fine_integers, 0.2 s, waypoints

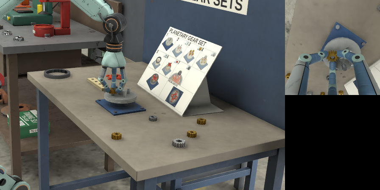R 294 -490 79, 0 0 -100, 95 -30 0, 26, tips 0 -21 146, 18 10 146, -18 10 146. Base. Camera -891 -1692 619, 71 63 -32, 67 -74 5
29358,-49000,7947,25328,18534,4,2603,0,-2147,14600,1832,1007,14627,-1796,1025,14618,0,0,0

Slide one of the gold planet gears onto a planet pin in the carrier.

29354,-48989,7186,25323,18531,6,1141,0,-1177,14190,443,286,13920,-399,298,13913,0,0,0
